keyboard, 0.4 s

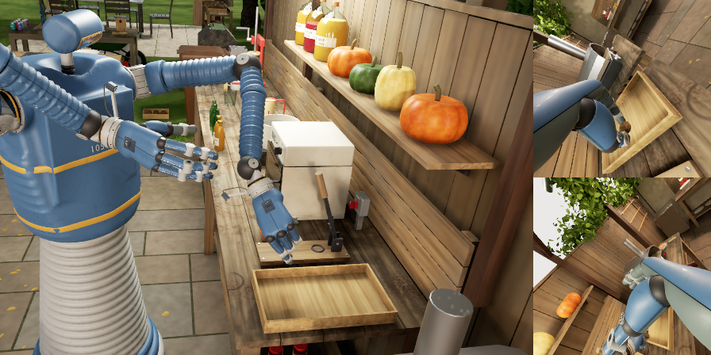R -154 499 1214, 89 15 43, 42 10 -90, 154, tips 26 -17 196, 37 167 199, 7 168 200, -22 168 194. L 133 896 1271, 49 87 8, -22 3 97, 9, tips 25 -50 198, 30 -98 200, 11 -72 102, -19 -68 91. Camera 1018, 3 44 90, 100 -7 0

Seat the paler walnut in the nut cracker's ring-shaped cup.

R> w1 L> d29 r13 w90 i1 q2 l6 x9
